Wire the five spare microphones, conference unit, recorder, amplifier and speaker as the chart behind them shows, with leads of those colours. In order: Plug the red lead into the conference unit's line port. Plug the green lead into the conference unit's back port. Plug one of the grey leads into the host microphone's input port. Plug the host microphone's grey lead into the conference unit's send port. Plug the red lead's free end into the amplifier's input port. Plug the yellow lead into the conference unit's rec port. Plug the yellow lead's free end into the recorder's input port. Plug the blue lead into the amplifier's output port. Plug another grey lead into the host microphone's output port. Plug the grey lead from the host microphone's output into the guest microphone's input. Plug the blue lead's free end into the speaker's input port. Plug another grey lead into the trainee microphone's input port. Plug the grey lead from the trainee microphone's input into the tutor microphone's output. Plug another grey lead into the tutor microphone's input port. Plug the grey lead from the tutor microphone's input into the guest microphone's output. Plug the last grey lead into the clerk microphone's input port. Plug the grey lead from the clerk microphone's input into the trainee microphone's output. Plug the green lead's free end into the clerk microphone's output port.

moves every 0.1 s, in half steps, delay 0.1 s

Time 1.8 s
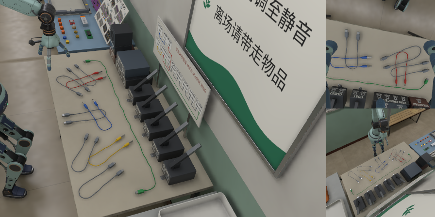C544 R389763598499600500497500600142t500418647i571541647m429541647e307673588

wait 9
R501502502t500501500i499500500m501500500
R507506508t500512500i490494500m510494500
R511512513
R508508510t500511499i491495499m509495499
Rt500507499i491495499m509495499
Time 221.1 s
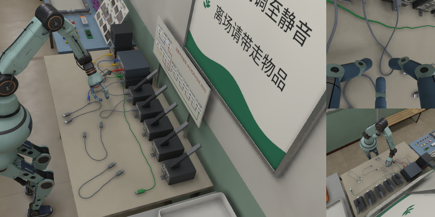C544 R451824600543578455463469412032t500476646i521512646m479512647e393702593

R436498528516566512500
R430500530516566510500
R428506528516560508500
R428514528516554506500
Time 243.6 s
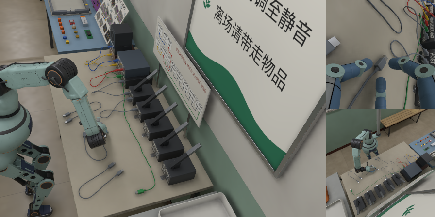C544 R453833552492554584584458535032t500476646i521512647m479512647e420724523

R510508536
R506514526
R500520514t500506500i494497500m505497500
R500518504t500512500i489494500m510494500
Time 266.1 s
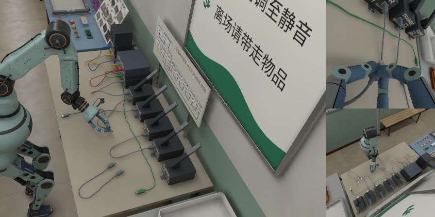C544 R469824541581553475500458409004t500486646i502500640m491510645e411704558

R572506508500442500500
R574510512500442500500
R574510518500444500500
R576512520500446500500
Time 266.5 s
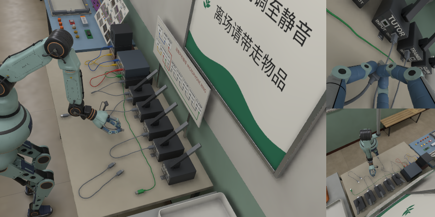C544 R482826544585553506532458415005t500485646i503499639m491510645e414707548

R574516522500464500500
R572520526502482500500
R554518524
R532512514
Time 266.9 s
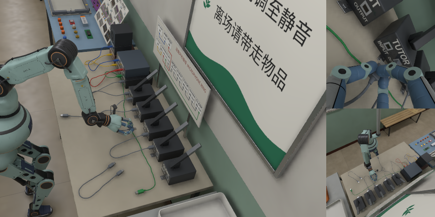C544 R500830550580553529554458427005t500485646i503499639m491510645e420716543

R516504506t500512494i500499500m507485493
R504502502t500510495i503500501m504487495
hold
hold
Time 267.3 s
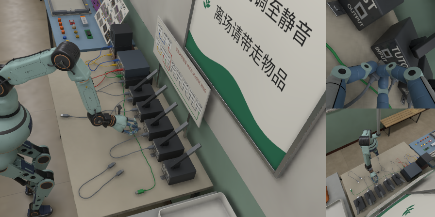C544 R503831552580552529554458427006t500485646i504499640m491510645e421717543

R510498508506502492500t501506498i503505503m501489498
R520496514512504486500
R520498512508502490500
R516502506m504491496
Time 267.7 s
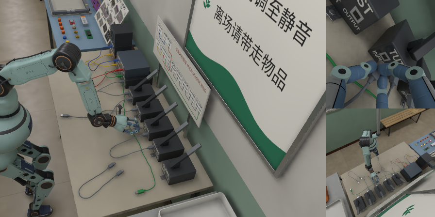C544 R505830553583547530550459424009t500484647i506502642m489509646e422720544

R514506502
R512506500
R512504504m505493496
R512500506
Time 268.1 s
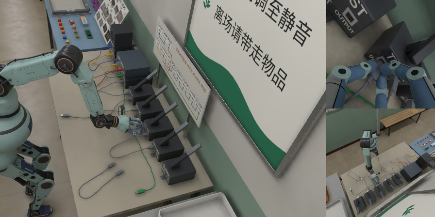C544 R508831554584546530550459424010t500484647i507504643m488508646e424722544

R512498506t501509496i498499499m507493496
Rt501510495i496498498m509492495
Rt501511494i494497496m511490493
Rt500512494i494497496m513489492
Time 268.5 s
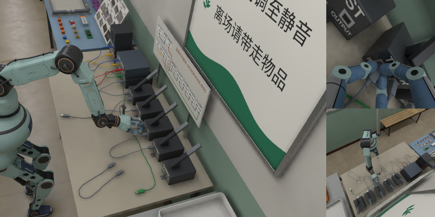C544 R510831555584546530550459424008t500485646i505503642m488509645e424722545

Rt500513494i494497496m514488491
Rt500513493m515487490
Rm514487490
R502500500
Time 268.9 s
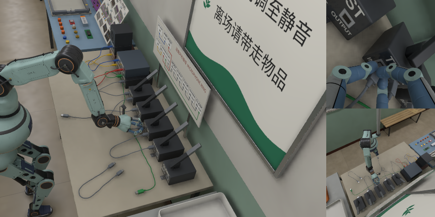C544 R510831555584546530550459424004t500486646i501500639m490510645e424722545

R498500498502496496500
R492498496502488496500
R492498494502482494500t500510495i499498499m511488492
R494496494502478492500t500508497i502500501m508490495
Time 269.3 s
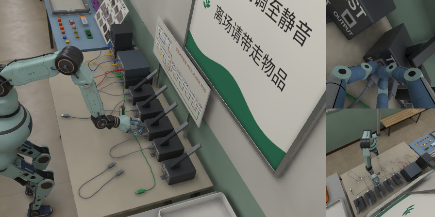C544 R509831555583543535553458426004t500486646i501501639m490510645e424723542

R496498496502484496500i502499501
R498500498
Rt501507496i503503502m506491496
Rt501505497i504504503m503492497
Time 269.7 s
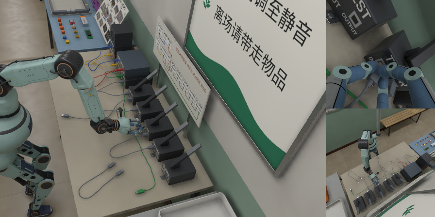C544 R508830554580541543559458431005t500485647i503500640m491511645e424725539

hold
R500500502500504502500
R502502504502508502500
R504504504502508502500
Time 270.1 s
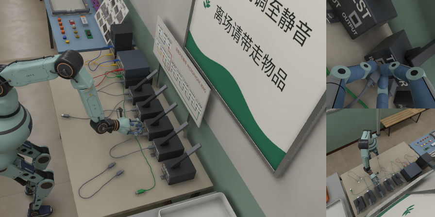C544 R508830554581541542557459429009t500484646i506504643m490510645e424724540

R506504500
R506504498
R506504500
R506502502
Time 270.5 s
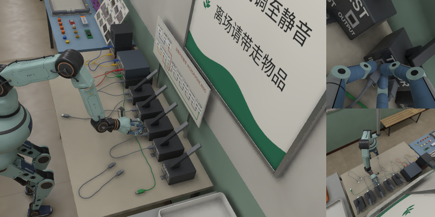C544 R509831554582542540556459428009t500484646i507504643m490510645e425725540

R506500502
R508498504
R512498506t501507497i499500499
Rt501508497i498499498m506491496
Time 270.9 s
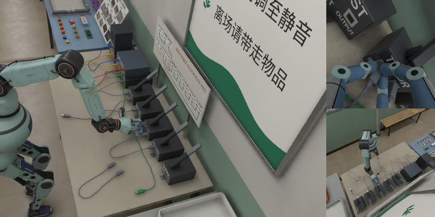C544 R510831555582542540556460428009t500485646i507504643m490510645e425725541

Rt501509496i496498497m508490495
Rt501511495i495497497m510489493
Rt501512494i494497496m512488492
Rt501515492i492495495m516486489
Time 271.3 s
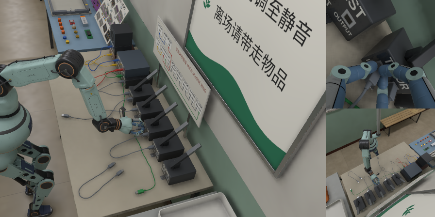C544 R511831555582542540556459428005t500485646i503502640m490510645e425726541

Rt501519489i490494492m520483484
Rt501519489i489493492m521483484
R506500504t501519489
R508502504t501519489i490493491
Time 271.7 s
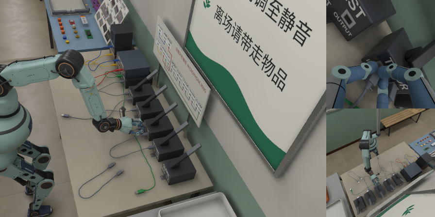C544 R511831555582542540556459428003t500486645i501501639m491510644e425726541

R510502506
R512502508
hold
hold
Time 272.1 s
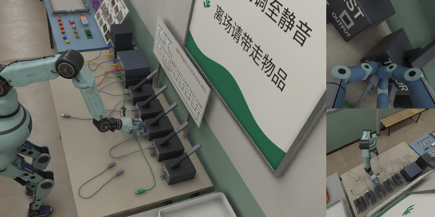C544 R512831555582542540556460428003t500486645i501501639m491510644e425726541

R508504506500504500500t501518490i491492492
R508504508500508500500
R508504508500512498500
R506502508500512498500
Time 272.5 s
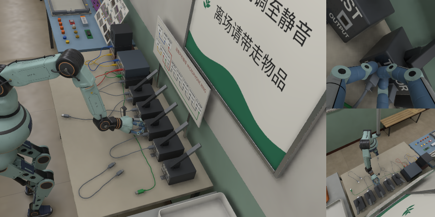C544 R512831556584542535552459425003t500486645i501501639m491510644e425725543

Rt501518490i491491491
hold
hold
R504502504t501521488i488489488m524481480
R500502502t501516491i490492491m520485486
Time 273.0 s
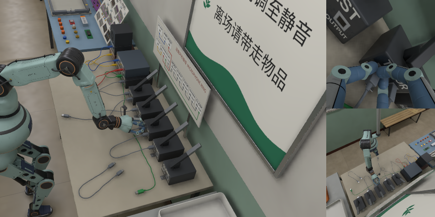C544 R512831556585541533549459423003t500486645i501500639m491510644e425725544

Rt500506497i496497497m507495496
Rt500499500i501501500m499500500
Rt500497500i503502500m497501500
Rt500495500i504503501m497501500
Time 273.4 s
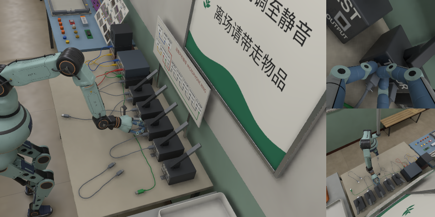C544 R512831556585541533549459423006t500485645i501501639m489512645e425725544

hold
Rt500498500m498500500
hold
R496500498498500502500
R486502494494498506500
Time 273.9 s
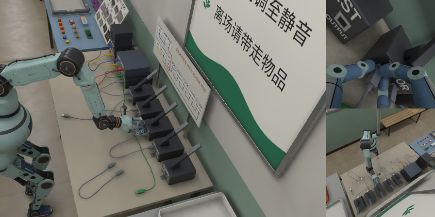C544 R512831556585541533549459423013t500481645i505503639m487513645e425725544

R476502492490498510500
R484502494488498512500t500499500i505502502m499499500
R496500498488498514500t500498501i508504504m497499501
Ri510505505m496499501
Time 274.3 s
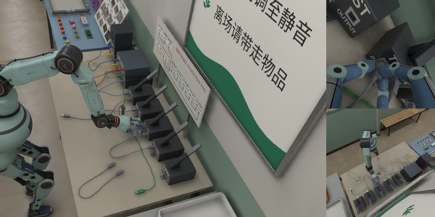C544 R508832555581550531554458427015t500481645i507504640m486512645e423720545

Rt500498501i509505504
R500500500i506504503m497499501
Rt500504501i500500503m502497501
Ri499500502
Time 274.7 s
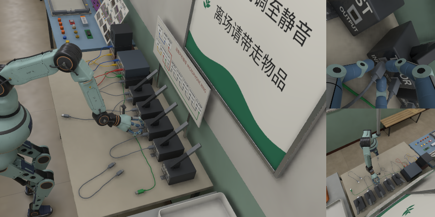C544 R508832555580553530555458428025t500479646i517509645m482511646e423720545

Rt500505500i497499501m504497500
Rt500506500i495497500m505497500
Rt500506500m501500500
Rt500501500i495497500
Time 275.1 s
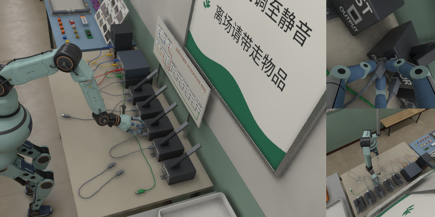C544 R508832555580553530555458428017t500484647i513508647m485509647e423720545

Rt500506497i494497497m508494496
Rt500515491i483490488m521486487
Rt500523486i475486480m530482478
Rt500525484i476486480m531481475
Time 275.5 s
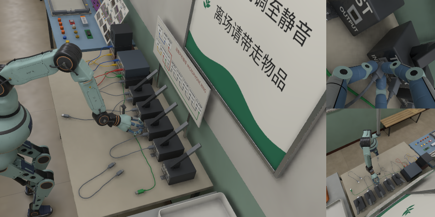C544 R508832555580552530555458428010t500486646i507504644m486509647e423720545

Rt500519489i483490487m524484483
R506502504t500517490i484490488m523484484
R514502506t500520489i481489485m526482481
R520502508t500522487i479488483m529480478
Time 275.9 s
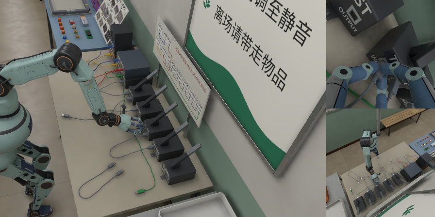C544 R509832555580552530555458428008t500487646i506504644m487509646e423720545

R524504510t500525484i477487480m531479474
R522504510i477487481
Ri476486480m532481475
R512502506500498500500
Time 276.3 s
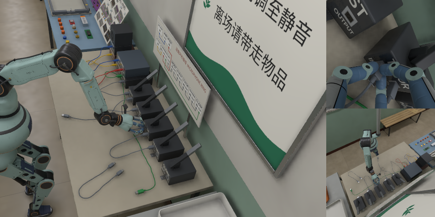C544 R511832555580553530555458428007t500487646i505503642m486509646e423721546

hold
hold
R506504504t500519489i482489486m525484483
R500504500t500507497i494496496m509494496
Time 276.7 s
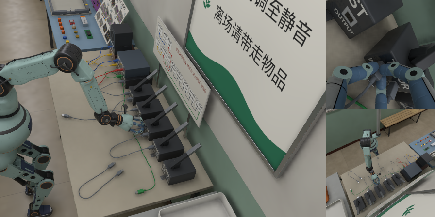C544 R511832555580552530555458428007t500488646i505504643m487509646e423721545

R498504500t500499500i501500500m499500500
R496502500t500497500i503501500m497501500
R496502500t500495500i504502500m496502500
R496500498t500498500i504502501m499499500
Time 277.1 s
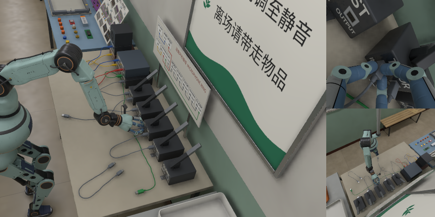C544 R510832555579552531555458428014t500484646i508505643m484512647e423721545

R492496496t500493500i509505502m494501499
R486488494t500494500i510505502m496501499
R474478490t500494500i509505502
R464472488i506503502m499500500
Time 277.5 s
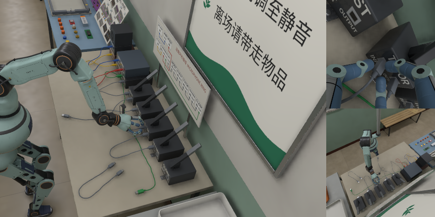C544 R506830554579553530555458428028t500477646i517510645m480512646e421717544

R464472488
R470478488i502501501
R484488492
hold
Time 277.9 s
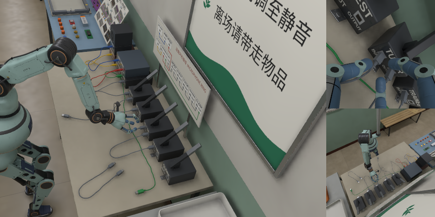C544 R500825552580552530555458428031t500476646i520511646m480512646e417712543

hold
hold
B500498500
R498500500 B500494500
B500488500
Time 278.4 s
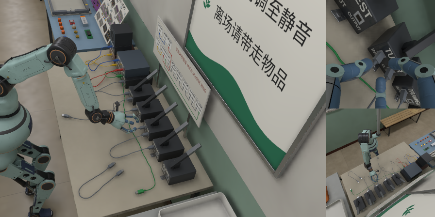C544 R500825552579553530555458428031t500476646i520511646m480512646e417712543

B500481500
B500475500
B500470500
B500468500
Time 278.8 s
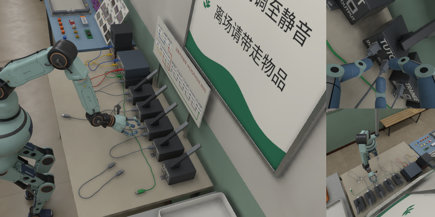C544 R503825543579553530555458428031t500476646i520511646m480512646e421712533

B500466500
B500466500
B500467500
B500470500
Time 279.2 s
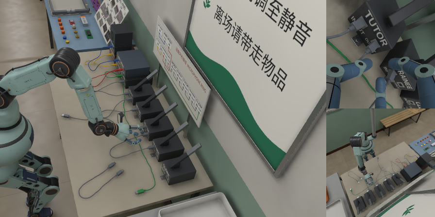C544 R509825529579553531555458428031t500476646i520511646m480512646e426712519

B500473499
B501478499
B501484500
B500490500
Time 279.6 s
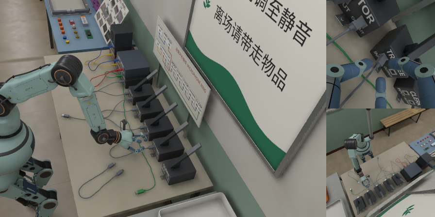C544 R513825518579553531555458428031t500476646i520511646m480512646e430712509

hold
hold
R500500502
hold
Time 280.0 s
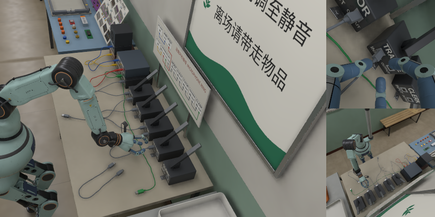C544 R513825517579553530555458428031t500476646i520511646m480512646e430712509

hold
hold
hold
R482500508500490500500
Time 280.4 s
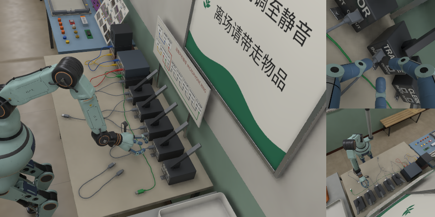C544 R513825517579553530555458428031t500476646i520511646m480512646e430712509

R460500518500478500500
R434502530500460500500
R414502541498444500500
R410502543498434502500
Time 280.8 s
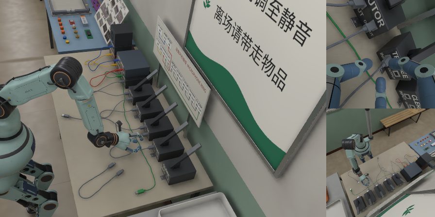C544 R502825523571553547569457442031t500476646i520511646m480512646e429710505

R414502541500428502500
R418502539500428502500
R422502539500428502500
R428502537498428502500
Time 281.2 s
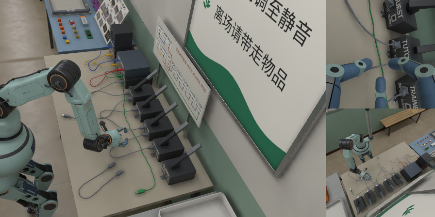C544 R485825531544553573588457478031t500476646i520511646m480512646e428711501

R430502536498426502500
R430502536500426502500
R430502538500428500500
R430502540498428500500
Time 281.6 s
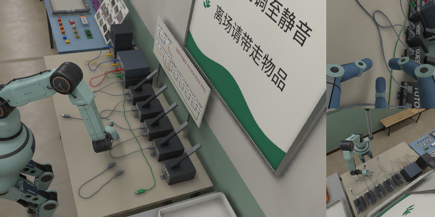C544 R466825541496553584585458531031t500476646i520511646m480512646e432715504

R430500542498428500500
R430500542498428502500
R428500545498428502500
R426502547500430500500
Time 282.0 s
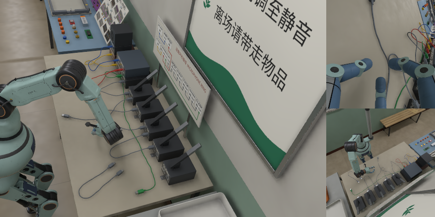C544 R450825549453554570557458570031t500476646i520511646m480512646e434717515

R420502551500430500500
R414502553500430500500
R408504557500432500500
R414516551498442500500
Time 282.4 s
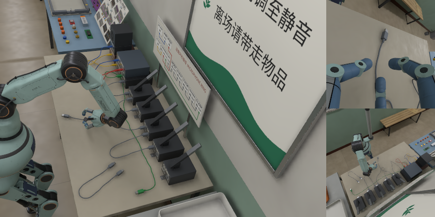C544 R433825558427554542520458588031t500476646i520511646m480512646e433717528

R426528541498456500500
R452534524500476500500
R478530508
R492518500
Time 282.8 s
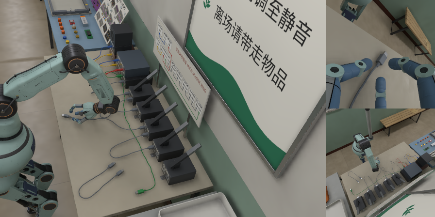C544 R417831566418554515489458590031t500476646i520511646m480512646e431720543

hold
hold
hold
R482502512500496500500
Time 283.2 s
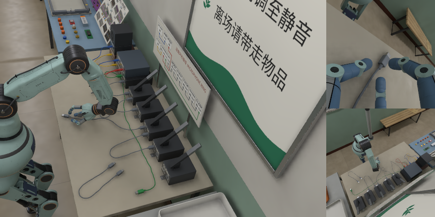C544 R416833566418554516490458590031t500476646i520511646m480512646e431720543

R464506524500492500500
R456508528500492500500
R458510526500492500500
R470516516
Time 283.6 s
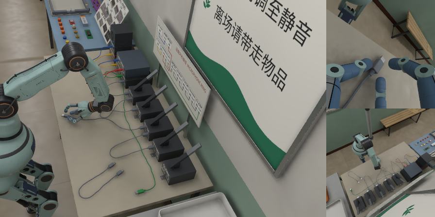C544 R408834571417554511484458590031t500476646i520511646m480512646e429720549

R484520506t500505500i495498500m504497500
R494518500t500511500i490494500m509494500
R500510500t500511500i490494500m510494500
R500508500t500501500i496498498m503498499
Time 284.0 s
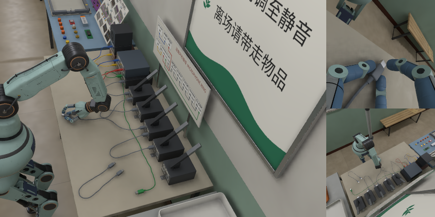C544 R406837572417554510484458589016t500485646i513508647m486510647e429722550

R500506500t500504497i492496494m508493494
Rt500508494i487493490m515488488
Rt500509495i487492491m516487489
Rt500510495m515486490
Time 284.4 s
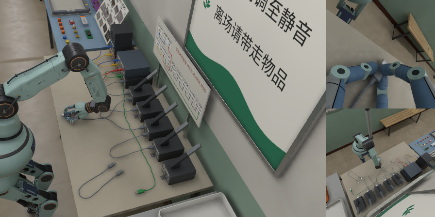C544 R406838571417554510484458589008t500487644i506504641m488510645e429723550

Ri492495496
hold
Rm514486490
R502502500
R510490498500506500500
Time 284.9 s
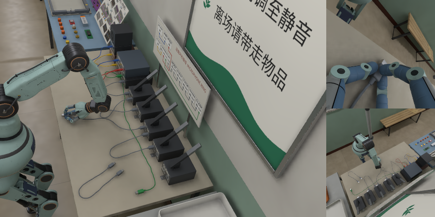C544 R406838572417554510484458589008t500486644i505503641m488510645e429723550

R522474494500516500500
R544456486502532500500t500509496i495498497m511487492
R558448480502546500500t500507497i499500499m509488494
R560458478500556500500
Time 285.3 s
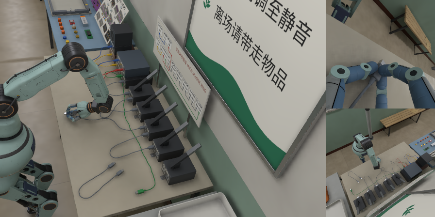C544 R413831570420554525500458591007t500486645i504502641m487509645e429716540

R554472480500562500500
R550482480502566502500
R550488480502566502500
R552490480500566500500
